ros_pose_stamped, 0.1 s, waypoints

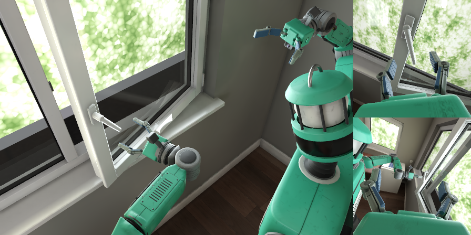R 283 -177 1580, 33 94 -7, 94 -31 15, 116. L 564 159 1344, 100 1 0, 1 -86 51, 76. Camera 96 567 2009, 41 -58 -70, -82 -57 -1
right_pose: {position: {x: 0.2829, y: -0.1767, z: 1.5797}, orientation: {x: -0.562, y: -0.468, z: -0.584, w: 0.353}}
right_gripper: {position: 0.1160}
left_pose: {position: {x: 0.5637, y: 0.1588, z: 1.3441}, orientation: {x: 0.680, y: 0.192, z: 0.684, w: 0.182}}
left_gripper: {position: 0.0760}

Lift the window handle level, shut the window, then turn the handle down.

right_pose: {position: {x: 0.2838, y: -0.1775, z: 1.5795}, orientation: {x: -0.562, y: -0.469, z: -0.584, w: 0.352}}
left_pose: {position: {x: 0.6155, y: 0.1508, z: 1.3247}, orientation: {x: 0.682, y: 0.192, z: 0.681, w: 0.183}}
left_gripper: {position: 0.0551}
